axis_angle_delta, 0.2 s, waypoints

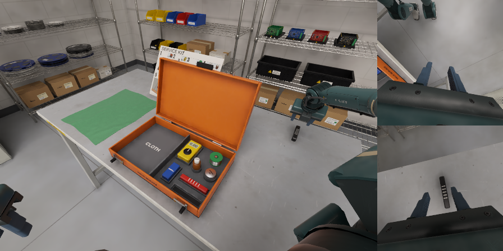R 423 -747 89, 24 -41 -88, -87 -50 0, 53. L 363 217 195, 1 -1 -100, 26 96 0, 40. Base. Head -26 40. Camera 106 -37 561, 69 -34 -64, -44 -90 0

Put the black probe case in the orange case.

right position: -0.2 -0.1 -1.1; rotation: 0.00 0.00 -1.00 0.5; gripper: 4.9
left position: 0.0 0.0 0.0; rotation: 0.97 0.11 0.23 0.1
base: 0.0 0.0 0.0
